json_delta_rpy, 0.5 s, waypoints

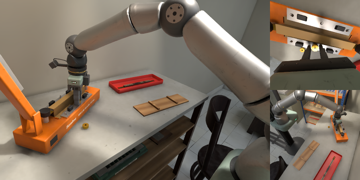R 671 192 83, 0 0 -100, 77 -64 0, 29. Base. Camera 107 484 465, 59 -67 -45, -70 -71 13

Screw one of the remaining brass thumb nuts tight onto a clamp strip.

{"arm": {"position": {"x": -0.6, "y": -0.3, "z": 0.3}, "rotation": {"roll": 0.0, "pitch": 0.0, "yaw": 64.3}}, "base": {"forward": 0.2, "left": 0.0, "turn_left": 0.0}}
